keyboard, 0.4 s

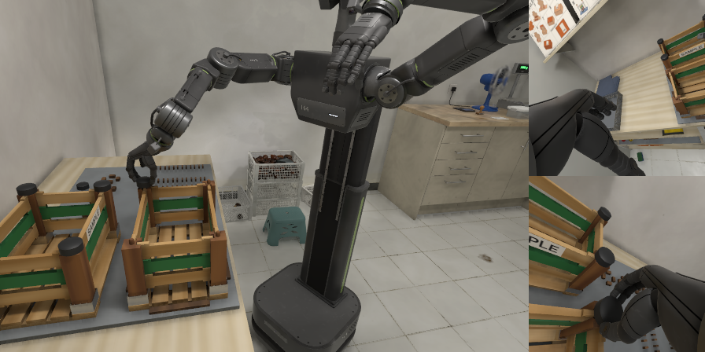R -299 370 731, 0 100 6, -96 -2 28, 34, tips 12 15 104, 20 62 105, 5 62 105, -8 35 47, -18 35 43. L 145 71 544, 0 100 0, 71 0 71, 81, tips 13 10 103, 18 -89 104, 3 -90 105, -11 -90 102, -24 -88 86. Base. Camera 570, 3 42 91, 100 -7 0

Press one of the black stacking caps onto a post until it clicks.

R> f1 x15 thumb 1 10 -4 index 0 -5 -2 middle 0 -5 -3 ring 0 1 1
